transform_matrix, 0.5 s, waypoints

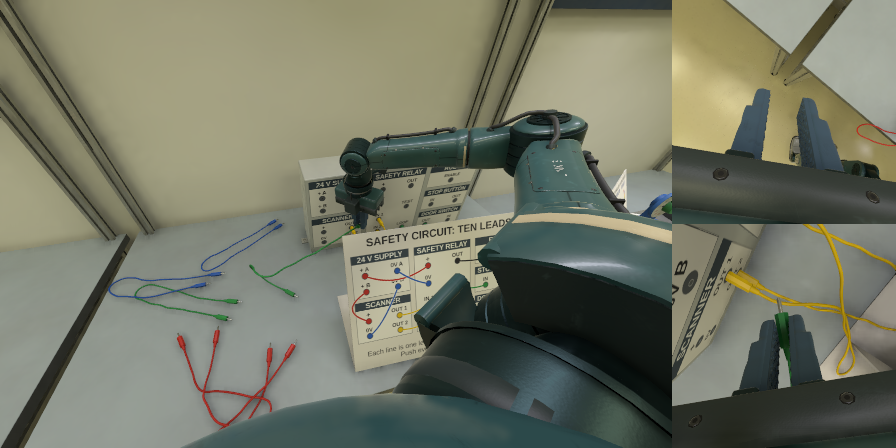R 437 -439 160, 5 -18 -98, -96 -28 1, 10. L 325 417 367, 46 1 -89, 1 -100 0, 25. Base. Head -41 40. Camera 94 -55 585, 58 -50 -64, -65 -76 0
right matrix: 0.277 -0.960 0.047 0.437 -0.942 -0.281 -0.183 -0.439 0.188 0.006 -0.982 0.160; gripper: 0.010
left matrix: 0.887 0.011 0.461 0.325 0.009 -1.000 0.007 0.417 0.461 -0.002 -0.887 0.367; gripper: 0.025
base: 0.000 0.000 0.000
head: -0.712 0.699

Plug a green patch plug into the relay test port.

right matrix: 0.674 -0.651 0.349 0.398 -0.576 -0.759 -0.303 -0.561 0.462 0.004 -0.887 0.181; gripper: 0.000
left matrix: 0.887 0.011 0.462 0.325 0.009 -1.000 0.007 0.417 0.462 -0.002 -0.887 0.367
